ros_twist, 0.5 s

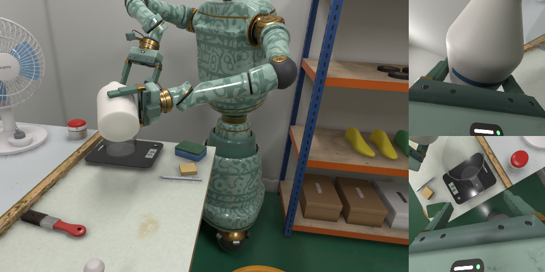R 557 82 213, 47 22 -86, 44 -90 1, 110. L 722 290 211, 99 -9 -6, -8 -23 -97, 95. Camera 985 1006 495, -56 -71 -43, -80 60 4

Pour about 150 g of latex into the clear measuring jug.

right_twist: {linear: {x: 0.000, y: 0.000, z: 0.000}, angular: {x: 0.00, y: 0.00, z: 0.00}}
right_gripper: {position: 0.110}
left_twist: {linear: {x: -0.001, y: -0.002, z: 0.024}, angular: {x: 0.36, y: -0.13, z: -0.01}}
left_gripper: {position: 0.090}
